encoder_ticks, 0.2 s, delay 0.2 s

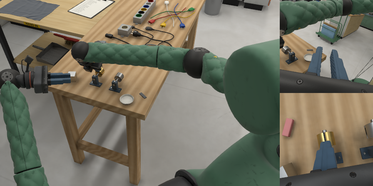R joints 75 0 -84 54 -136 90 100, 1001 101 74, 36 -35 -86, -71 -71 0, 0. L joints 33 25 -3 89 113 -100 119, 788 268 245, -17 -98 -14, -99 17 0, 18. Torso joints 698. Camera -65 320 951, 66 -28 -70, -39 -92 0
2901,2052,1089,2668,503,3074,3187,0,2421,2337,2014,3065,3336,907,3407,18,698

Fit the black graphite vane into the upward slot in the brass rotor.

2905,2053,1090,2670,505,3079,3185,18,2421,2337,2014,3066,3336,907,3407,18,698
